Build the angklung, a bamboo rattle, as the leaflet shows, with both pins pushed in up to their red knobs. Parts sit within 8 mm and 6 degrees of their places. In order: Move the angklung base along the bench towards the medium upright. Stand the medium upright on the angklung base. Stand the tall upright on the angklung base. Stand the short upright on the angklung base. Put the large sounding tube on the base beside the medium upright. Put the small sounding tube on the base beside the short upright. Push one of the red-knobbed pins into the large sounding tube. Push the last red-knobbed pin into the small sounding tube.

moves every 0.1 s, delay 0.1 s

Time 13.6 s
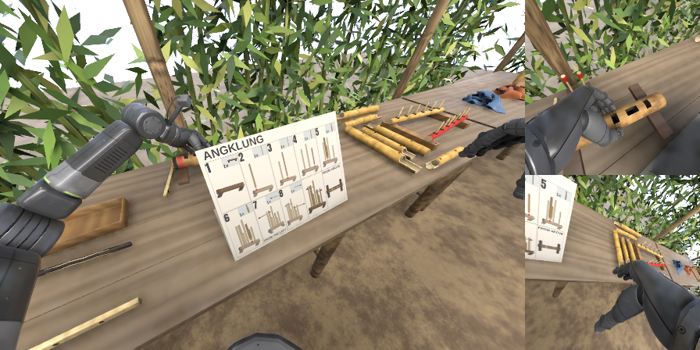C543 R607557312499600500507500600096t515488623i521606624m504606625r487607622l472604602e629527215 L449588371557582497523481404035t515479624i521429626m504430625r488433621l472433610e388569287

B466540513
B464543514
B461545514
B460547515
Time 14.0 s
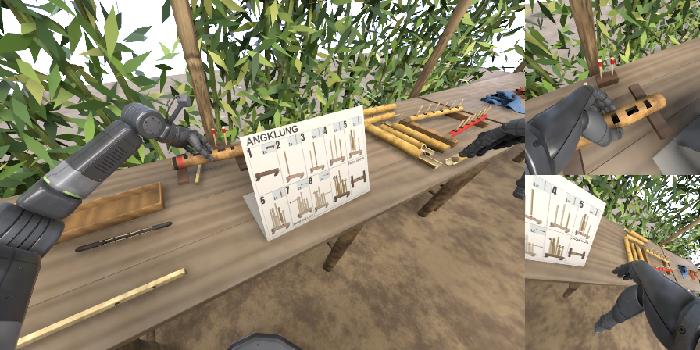C543 R607557312499600500507500600096t515488623i521606624m504606625r487607622l472604602e630527216 L449588371557582497523481404035t515479624i521429626m504430625r488433621l472433610e389569287

B457550516
B456552516
B455553516
B454555517
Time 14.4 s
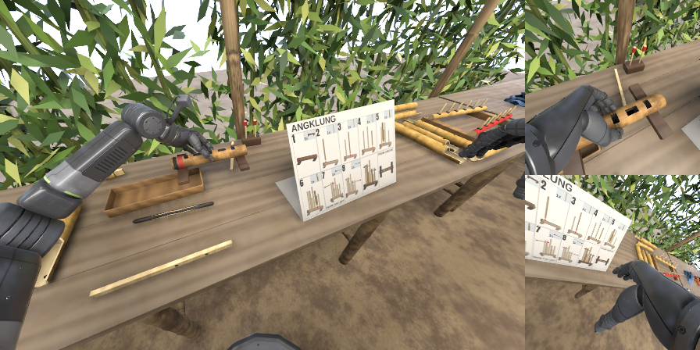C543 R607557312499600500507500600096t515488623i521606624m504606625r487607622l472604602e631527216 L450588371557582497523481404035t515479624i521429626m504430625r488433621l472433610e389569288

B453555518
B452556518
B452556518
B453556517
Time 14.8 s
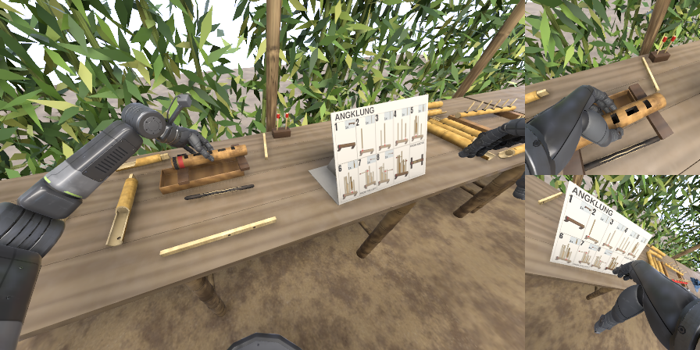C543 R607557312499600500507500600096t515488623i521606624m504606625r487607622l472604602e631527216 L450588371557582497523481404035t515479624i521429626m504430625r488433621l472433610e390569288

B453555517
B453555517
B454554517
B455552517
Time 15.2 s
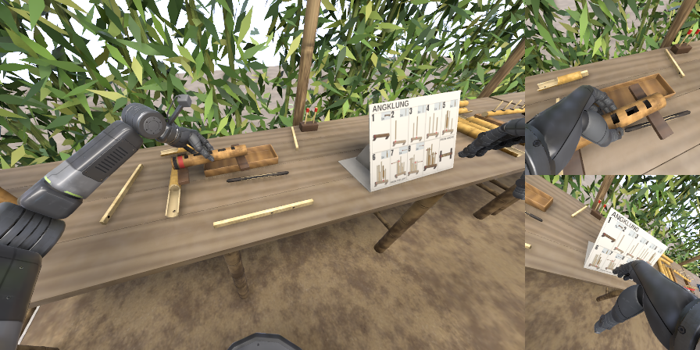C543 R607557312499600500507500600096t515488623i521606624m504606625r487607622l472604602e631527216 L450588371557582497523481404035t515479624i521429626m504430625r488433621l472433610e390569288

B457550516
B459549515
Lt502471491i500515496r500504499 B461547515
B463544514
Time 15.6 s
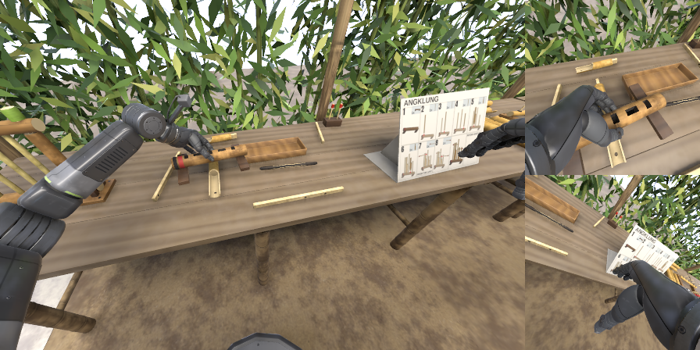C543 R607557312499600500507500600096t515488623i521606624m504606625r487607622l472604602e631527216 L450588372557582497523481404035t515479624i521429626m504430625r488433621l472433610e389569288

B465541513
B468537512
B471534511
B474531510
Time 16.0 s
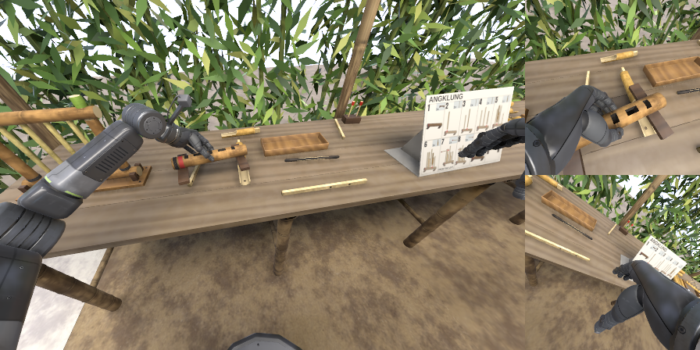C543 R607557312499600500507500600096t515488623i521606624m504606625r487607622l472604602e631527216 L450588372558582497523481404035t515479624i521429626m504430625r487433622l472433610e389569288

B478527508
L500498499 B482522507
B485518506
B488515504
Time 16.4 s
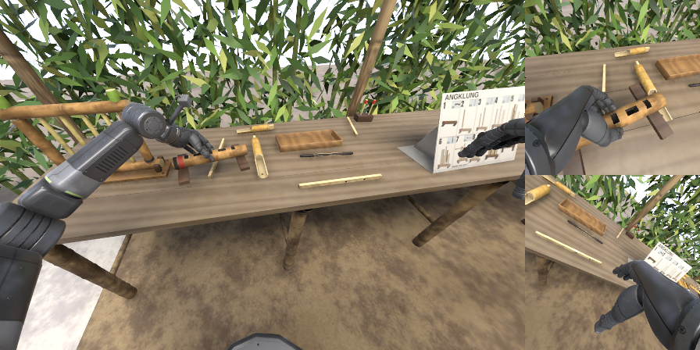C543 R607557312499600500507500600096t515488623i521606624m504606625r487607622l472604602e630527216 L450588372558582497523481404035t515479624i521429626m504430625r487433622l472433610e388569287

B491511503
B495506502
hold
hold
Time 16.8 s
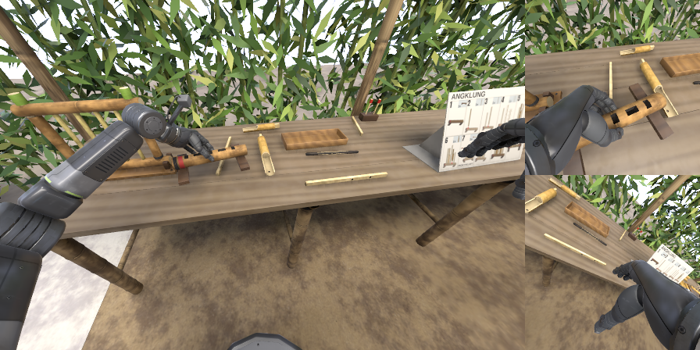C543 R607557312499600500507500600096t515488623i521606624m504606625r487607622l472604602e629527216 L450588372558582497523481404035t515479624i521429626m504430625r487433622l472433610e387569286

L502500498500502500500
L501501495500504500500
L502505490500507499500
L504508486499510499500
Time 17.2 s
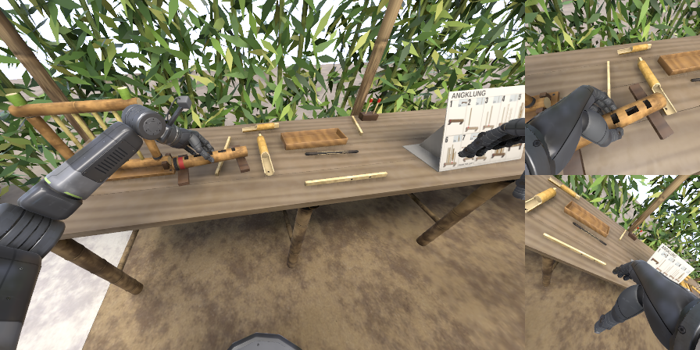C543 R607557312499600500507500600096t515488623i521606624m504606625r487607622l472604602e628527215 L450589370557582495519481404035t515479624i521429626m504430625r487433622l472433610e386569285

L506513484499512499500
L506514485499513499500
L505516487499511499500
L503517490499508499500
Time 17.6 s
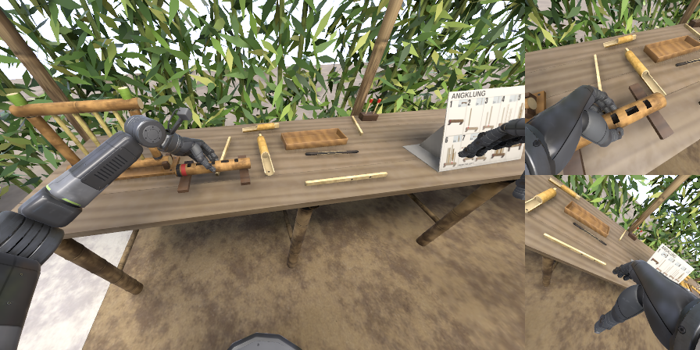C543 R607557312499600500507500600096t515488623i521606624m504606625r487607622l472604602e628527215 L453595364557581484502479402035t515479624i521429626m504430625r487433622l472433610e385572283

L501517493500505499500
L500515497
L499510499
L500506499
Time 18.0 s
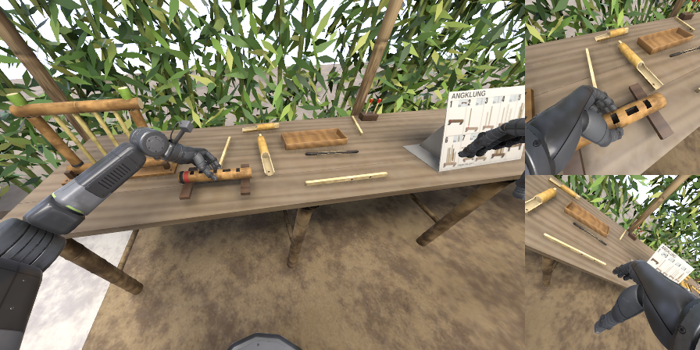C543 R607557312499600500507500600096t515488623i521606624m504606625r487607622l472604602e628527215 L453602362556580481496479402035t515479624i521429626m504430625r487433622l472433610e384576282

L500502499
hold
hold
L499498499
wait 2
L499499499
L498501499
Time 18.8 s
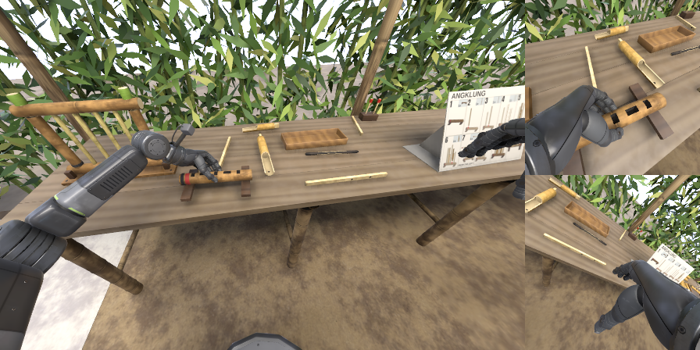C543 R607557312499600500507500600096t515488623i521606624m504606625r487607622l472604602e628527215 L454604362556580481496479402035t515479624i521429626m504430625r487433622l472433610e384577281

L498505499
L498508499
L498510499
L498510499
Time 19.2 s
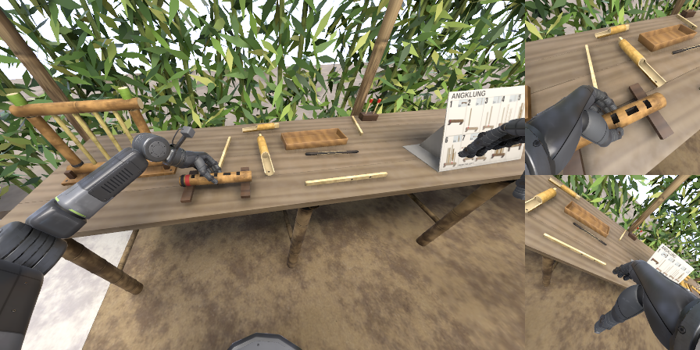C543 R607557312499600500507500600096t515488623i521606624m504606625r487607622l472604602e628527215 L453606362556580481496479402035t515479624i521429626m504430625r487433622l472433610e384577281

L499508499
L499507499
L500504499
L500503499t502478494i499512497m500506498r501504499
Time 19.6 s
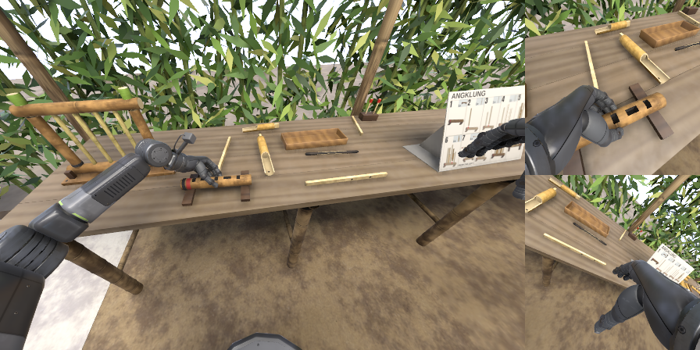C543 R607557312499600500507500600096t515488623i521606624m504606625r487607622l472604602e628527215 L453611362556580481496479402035t515479624i521429626m504430625r487433622l472433610e384579280

Lt500492499i500504500m500502500r500501500
Lt499500500i500499500m500499500r500499500l500499500
Lt499501500i500499500m500498500r500498500l500498500
Lt499501500i500498500m500498500r500497500l500497500
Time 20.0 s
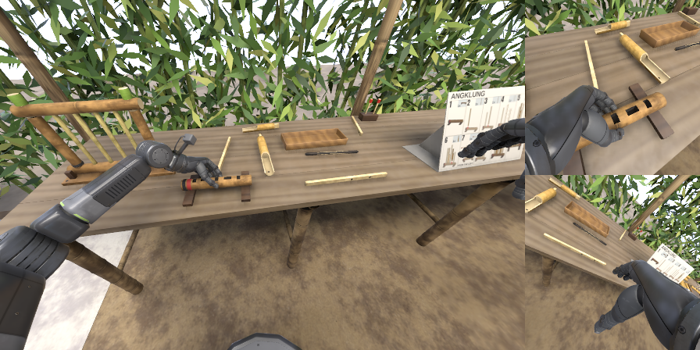C543 R607557312499600500507500600096t515488623i521606624m504606625r487607622l472604602e628527215 L453611362556580481496479402037t516481625i521428626m504429626r487433622l472433610e384580280

Lt500501500i500498500m500497500r500497500l500497500
Lt500504500i500495500m500495500r500493500l500493500
Lt500509500i500490500m500490500r500487500l500485500
Lt500511500i500488500m500488500r500486500l501485500
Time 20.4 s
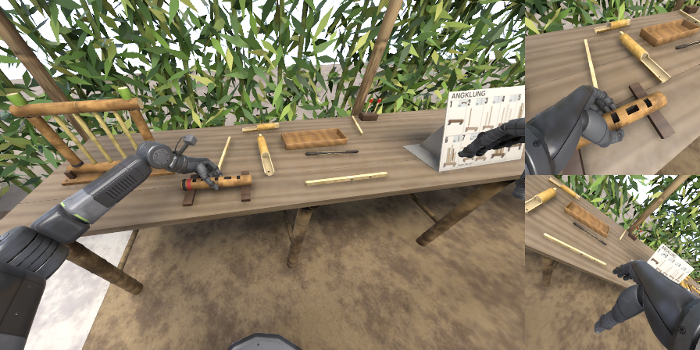C543 R607557312499600500507500600096t515488623i521606624m504606625r487607622l472604602e628527215 L453612362556580481496479402043t515483625i521425626m504425626r487428622l472428610e384580280

Lt500507500i500492500r500489500
hold
Ll500498500
hold
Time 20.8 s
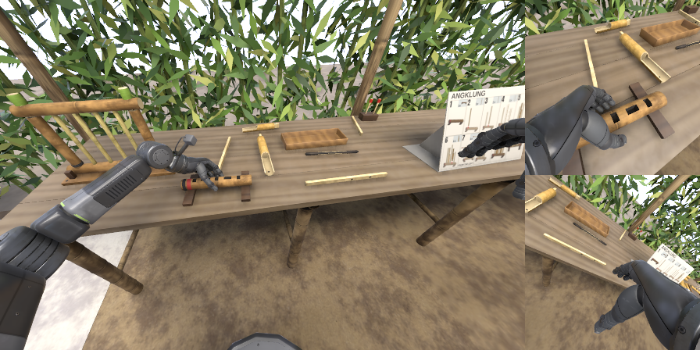C543 R607557312499600500507500600096t515488623i521606624m504606625r487607622l472604602e628527215 L453612362556580481496479402064t515493625i521414626m504414626r487414622l473413610e384580280

hold
L499496500
L499492500
L499486499l500499500
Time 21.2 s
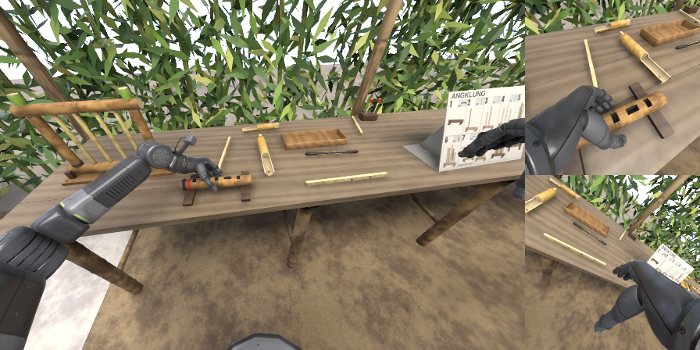C543 R607557312499600500507500600096t515488623i521606624m504606625r487607622l472604602e628527215 L453611362556580481496479402065t515493625i521414626m504414626r487413622l472412609e384580280

L500480499
L500474499e499488504
L500472499e499486505
L499473499
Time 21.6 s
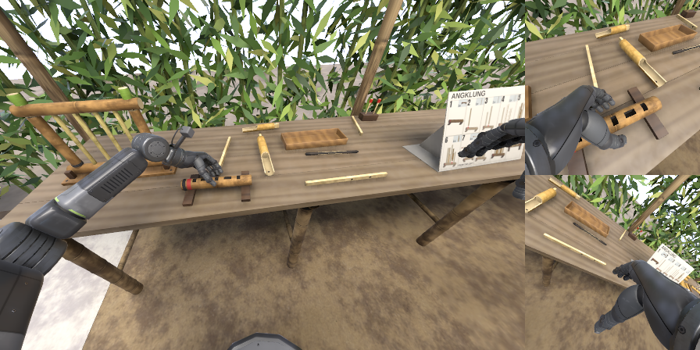C543 R607557312499600500507500600096t515488623i521606624m504606625r487607622l472604602e628527215 L453604362556580481496479402065t515493625i521414626m504414626r487413622l473412609e384577281

L499476499
L499482499
L500489499
hold
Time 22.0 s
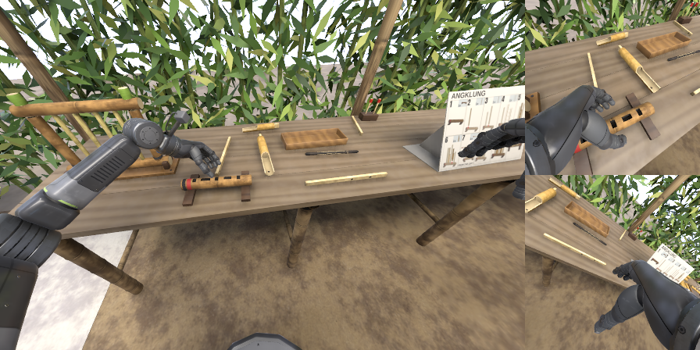C543 R607557312499600500507500600096t515488623i521606624m504606625r487607622l472604602e628527215 L453595362556580481497479402065t515493625i521414626m504414626r487413622l473412609e384572282

hold
hold
L499499499
hold
hold
L499499499
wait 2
L499499499 B501498502
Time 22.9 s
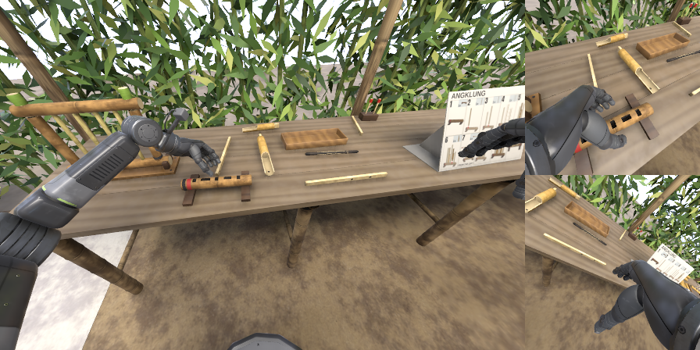C543 R607557312499600500507500600096t515488623i521606624m504606625r487607622l472604602e628527215 L453594362556580481496479402065t515493625i521414626m504414626r487413622l473412609e384572283

B507491507
B515482514
B523472521
B530464526
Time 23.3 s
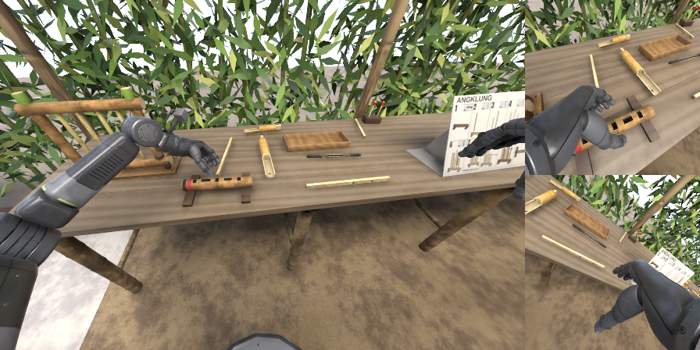C542 R607556313500600500507500600096t515488623i521606624m504606625r487607622l472604602e628527214 L453594362557580481496479402065t515493625i521414626m504414626r487413622l473412609e384572284

B535458531
B539453534
B541451536
B541452536
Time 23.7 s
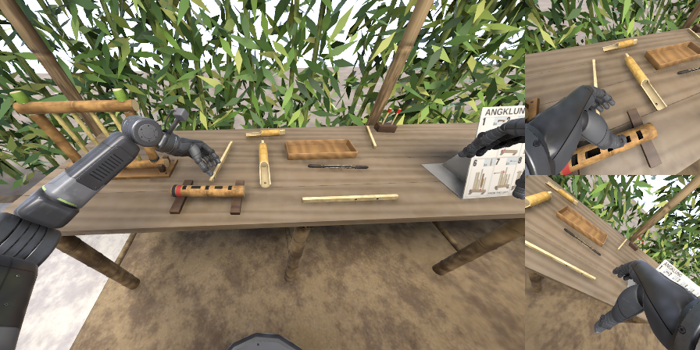C543 R607557312499600500507500600096t515488623i521606624m504606625r487607622l472604602e625527212 L453594362556580481496479402065t515493625i521414626m504414626r487413622l473412609e382572282

B539453536
B536457533
B531462528
B525470522
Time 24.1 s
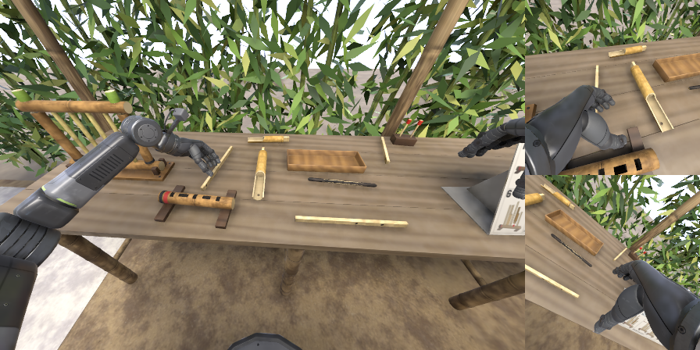C543 R607557312499600500507500600096t515488623i521606624m504606625r487607622l472604602e625527212 L452594362556580481496479402065t515493625i521414626m504414626r487413622l473412609e382572282

B518479516
B510488509
hold
hold
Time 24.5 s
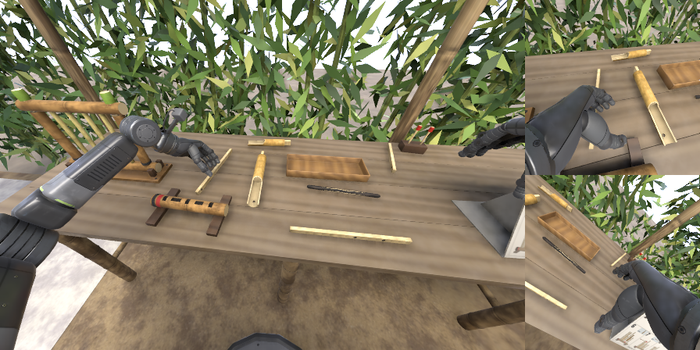C543 R606557312499600500507500600096t515488623i521606624m504606625r487607622l472604602e627527214 L452594361556580481496479402065t515493625i521414626m504414626r487413622l473412609e382572281

hold
hold
hold
hold
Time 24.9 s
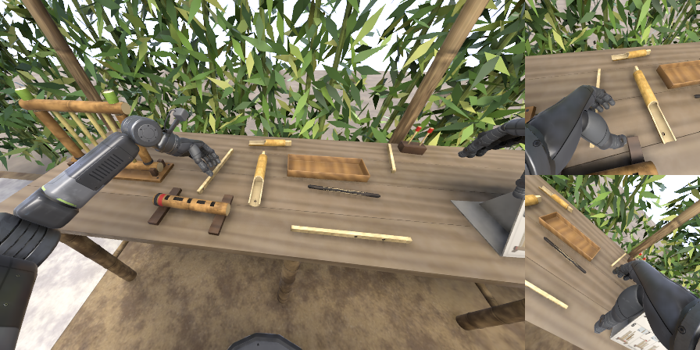C543 R607557312499600500507500600096t515488623i521606624m504606625r487607622l472604602e628527215 L453594362556580481496479402065t515493625i521414626m504414626r487413622l473412609e384572283

hold
hold
hold
hold
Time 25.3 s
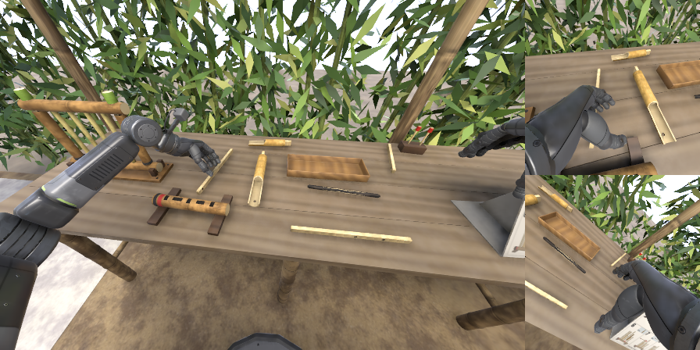C543 R607557312499600500507500600096t515488623i521606624m504606625r487607622l472604602e628527215 L453594362556580481496479402065t515493625i521414626m504414626r487413622l473412609e384572283

hold
L499498501500498501500t500496500i500502500m500505500r500505500l500503500
L499497504500496501500t500491500i500508500m500511500r500510500l500508500
L499495508500492503500t500490500i500509500m500512500r500512500l500508499
L498495513499489505500t500490500i500510500m500505500r500507500l500505498
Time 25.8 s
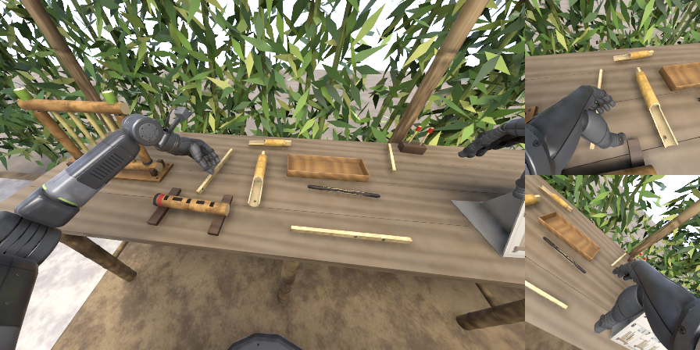C543 R607557312499600500507500600096t515488623i521606624m504606625r487607622l472604602e628527215 L452593363556581483500479402052t515487625i521419626m504421626r487420622l473419611e384572283

L497493517499485506500t500496500m500505500r500505500l499506499
L497492520498483506500t500497500i500506500r500503500
L497491520498482507500t500500499i500503499m500501499
L497491521499482507500t500492498i500506498m500502499
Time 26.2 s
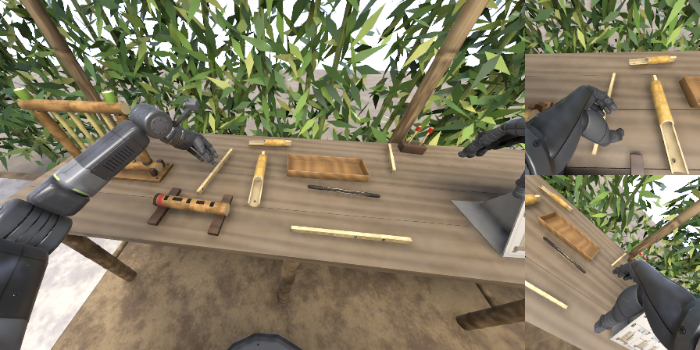C543 R607557312499600500507500600096t515488623i521606624m504606625r487607622l472604602e628527215 L451591371552585492523478405038t515481625i521428626m504428626r487427622l472426609e388569287

L497493520499482508500t500498500i500501500m500501500
L497495519499482508500t500496500i500502500m500501500
L498499518499483508500t500491498i500504499m500503499
L498502517499483508500t500501500i500498500m500500501
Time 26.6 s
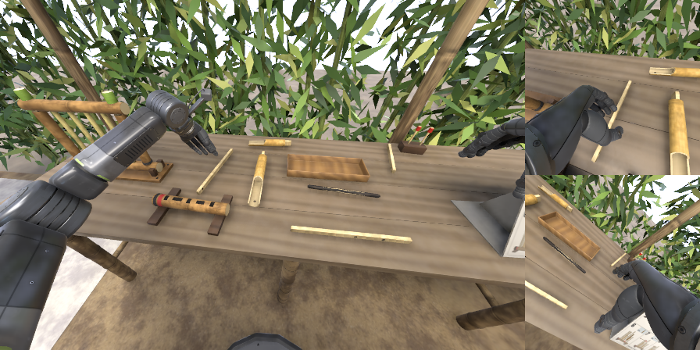C543 R607557312499600500507500600096t515488623i521606624m504606625r487607622l472604602e628527215 L450589380543590503548480415031t515476624i521431625m504429625r487428622l472426609e396564294

L498505517499483509500m500499501
L498506516499483509500i500496501
L499507514499483509500
L499505512500482508500
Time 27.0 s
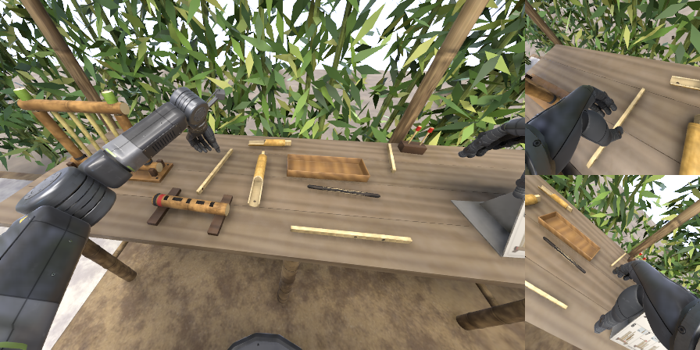C543 R607557312499600500507500600096t515488623i521606624m504606625r487607622l472604602e628527215 L449592387530595509569485429034t515477624i521429625m504428626r487428622l472426609e407561300

L499505509500482508500e529491510
L499505506500482507500
L499504504499483507500
L499506503499483506500
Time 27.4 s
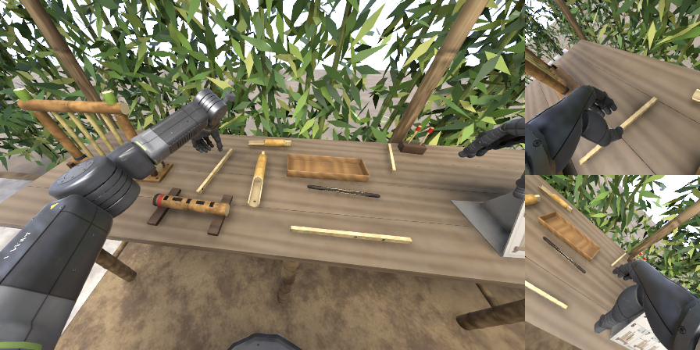C543 R607557312499600500507500600096t515488623i521606624m504606625r487607622l472604602e628527215 L448594391517597515586493449034t515478624i521428625m504428626r487428622l472426609e418558304

L499509502500485506500
L499514501500488505500
L499519500500493503500
L499521500500497501500
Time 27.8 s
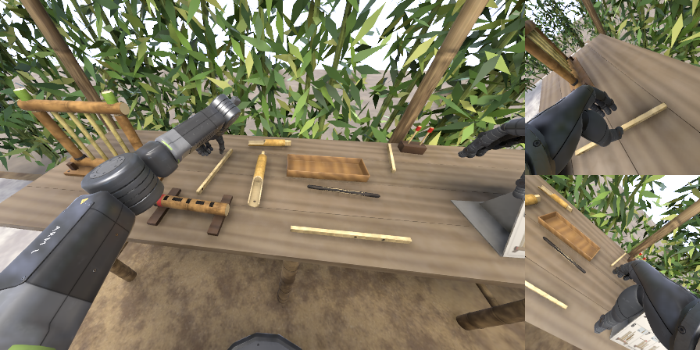C543 R607557312499600500507500600096t515488623i521606624m504606625r487607622l472604602e628527215 L448599392506598516594500467034t515478624i521428625m504428626r487428622l472426609e430558306

L499518499500499500500
L499512499
hold
hold
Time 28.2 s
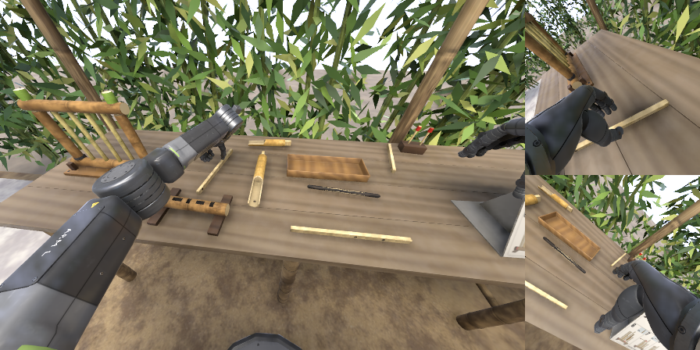C543 R607557312499600500507500600096t515488623i521606624m504606625r487607622l472604602e628527215 L448606392505599516595500468034t515478624i521428625m504428626r487428622l472426609e432562306

L499499499
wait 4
L500499499
hold
hold
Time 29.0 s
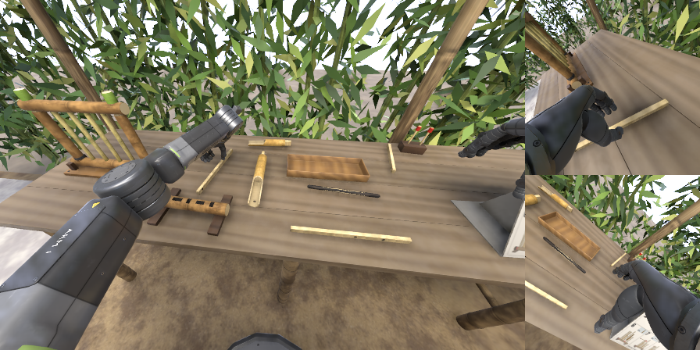C543 R607557312499600500507500600096t515488623i521606624m504606625r487607622l472604602e628527215 L448606393505599516595500468034t515478624i521428625m504428626r487428622l472426609e432562306

hold
L499501499
L499505499
L499511499
L499515498
L499517498
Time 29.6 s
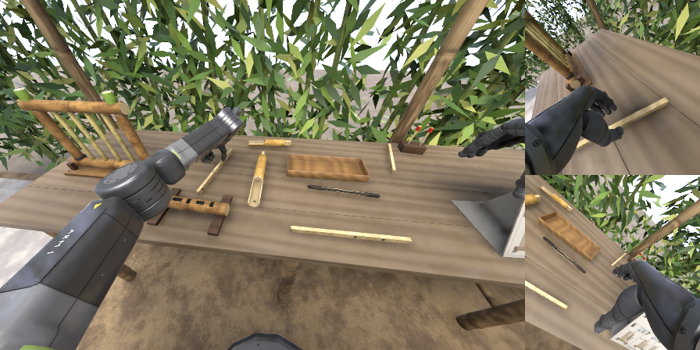C543 R607557312499600500507500600096t515488623i521606624m504606625r487607622l472604602e628527215 L448608393505599516595500468034t515478624i521428625m504428626r487428622l472426609e433563306

L499516499
L499512499
L500507499
hold
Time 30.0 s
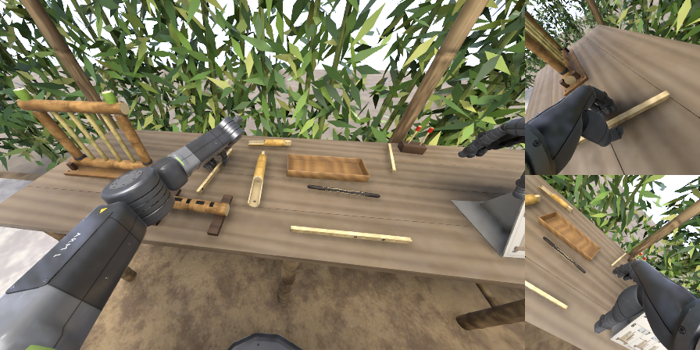C543 R607557312499600500507500600096t515488623i521606624m504606625r487607622l472604602e628527215 L448615392505599516595500468034t515478624i521428625m504428626r487428622l472426609e433566305

hold
hold
Lt500495500i500505500m500506499r500506500l501506500
hold
Li500505500m500505500r500506500l500505500
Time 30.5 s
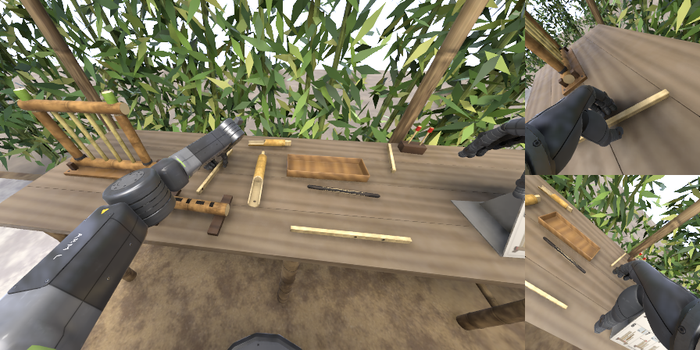C543 R607557312499600500507500600096t515488623i521606624m504606625r487607622l472604602e628527215 L448616392505599516595500468032t515477624i521430625m504430626r487429622l472428609e433567305

Lt500497500i500505500m500504500r500506500l500505500
Lt500497500i500505500m500504500r500506500l500505500
Lt500497500i500506500m500505500r500506500l500505500
Lt500496500i500506500m500505500r500506500l500505500
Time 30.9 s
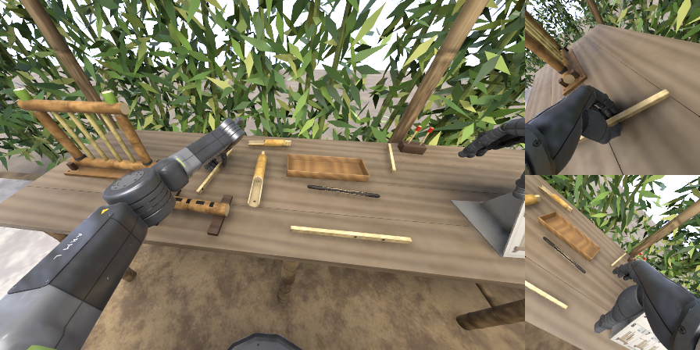C543 R607557312499600500507500600096t515488623i521606624m504606625r487607622l472604602e628527215 L448616392505599516595500468020t515472624i521437626m504436625r487438622l472435609e433567305

Lt500496500i500506500m500505500r500506500l500505500
Lt500496500i500506500m500505500r500506500l500505500
Lt500498500i500506500m500505500r500501499l500505500
Lt500501500i500501499m500505500l500505500
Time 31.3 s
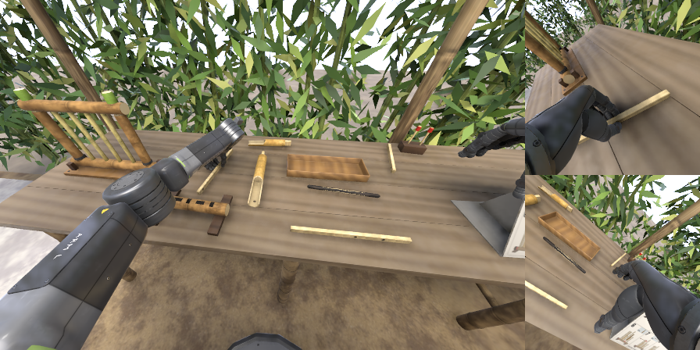C543 R607557312499600500507500600096t515488623i521606624m504606625r487607622l472604602e628527215 L448616392505599516595500468010t515468624i521443626m504443625r487444622l472442609e433567305

Lt500498500i500502499m500501500r500502499l500505500
Lt500492498i500505498m500500499r500501500l500504500
Lt500487497i499507499m500501499
L499498499t501487496i499507498r501501500l501501500
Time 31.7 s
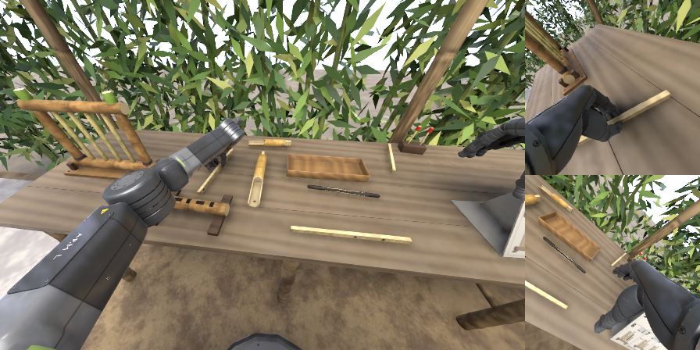C543 R607557312499600500507500600096t515488623i521606624m504606625r487607622l472604602e628527215 L448616393505599516595500468009t515469625i521445626m504445626r487445621l472447609e433567305

L499496499m500502499l501501500
L499491499r500502499
L499483499
L499473499t500489497l500501499
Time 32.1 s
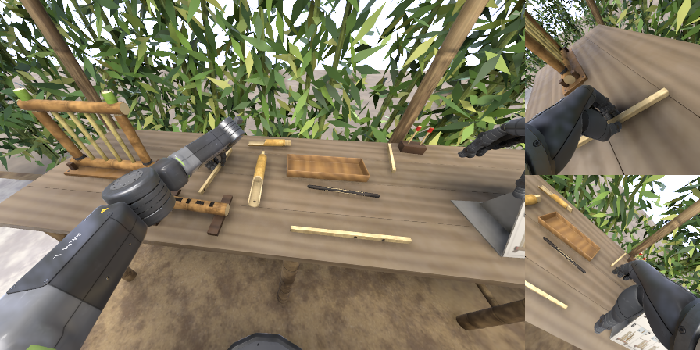C543 R607557312499600500507500600096t515488623i521606624m504606625r487607622l472604602e628527215 L448615392505599516595500468008t516467624i521445626m504445625r488445622l473448610e433566305

L499465499e498481502
L499463499e499479502
L499464499e501479501
L499471499e503485501
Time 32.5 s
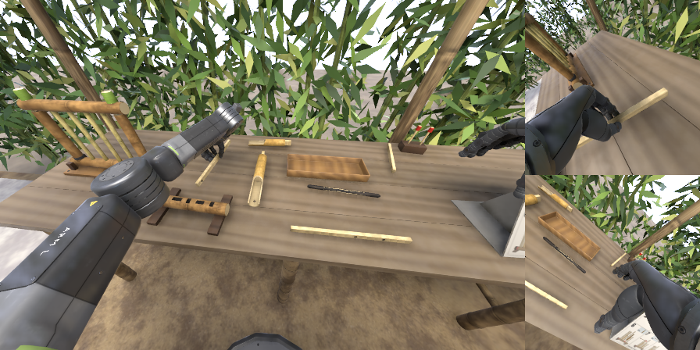C543 R607557312499600500507500600096t515488623i521606624m504606625r487607622l472604602e628527215 L448602392505598517595500468008t516468624i521445626m504445625r487446621l473449609e432559306

L499479499
L499489499
L499494499
hold
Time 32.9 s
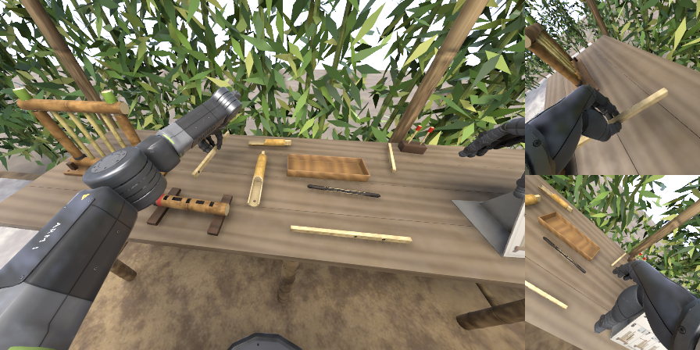C543 R607557312499600500507500600096t515488623i521606624m504606625r487607622l472604602e628527215 L448593392505598516595500468008t516468624i521445626m504445625r487446621l473449609e432555306

hold
B498503499
B494510496
B487521492
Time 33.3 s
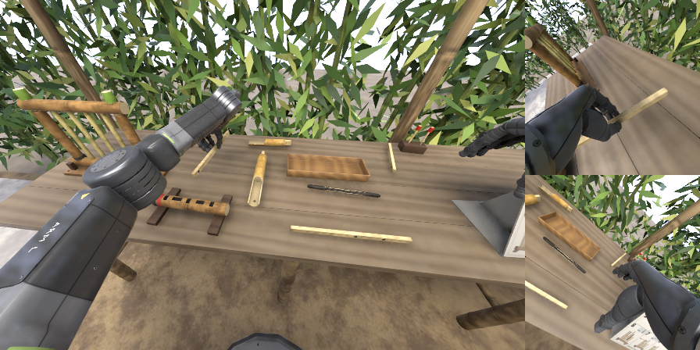C543 R606557312499600500507500600096t515488623i521606624m504606625r487607622l472604602e627527215 L448593392505599516595500468008t516468624i521445626m504445625r487446621l473449609e432555306

B480531488
B475540485
B471548483
B469552481
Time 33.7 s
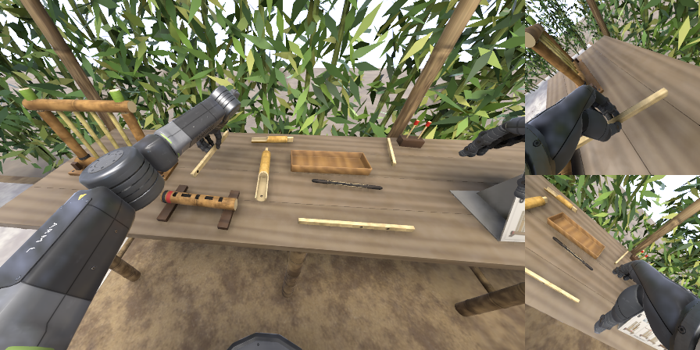C543 R606556312499600500507500600096t515488623i521606624m504606625r487607622l472604602e627527214 L447593392505599516595500468008t516468624i521445626m504445625r487446621l473449609e430555306

B468554480
B468553480
B469550481
B473545483
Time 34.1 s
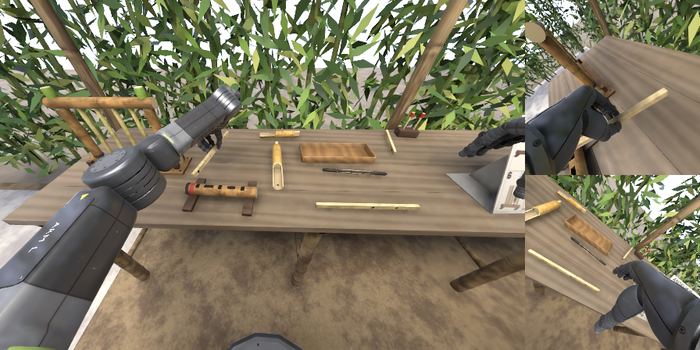C543 R606556312499600500507500600096t515488623i521606624m504606625r487607622l472604602e628527215 L448593392505598516595500468008t516468624i521445626m504445625r487446621l473449609e432555306

B477537486
B483528489
B489518493
hold
